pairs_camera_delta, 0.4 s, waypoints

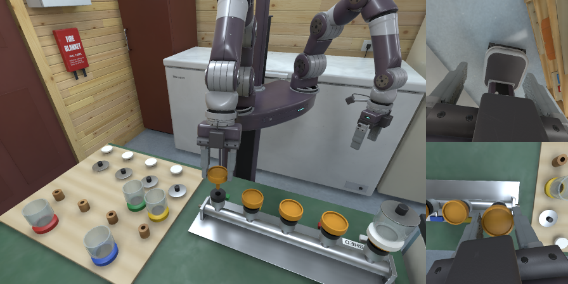R 11 75 542, -4 95 30, -98 -10 18, 50. L 542 -3 802, 2 84 55, -86 29 -42, 94. Base. Camera 537, -2 -84 -54

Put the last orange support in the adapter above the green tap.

R: position x=+0 y=+8 z=+6 rotation rx=+0.0 ry=+0.0 rz=+0.0 grip=-10 | base forward=+0 left=+0 turn_left=+0.0
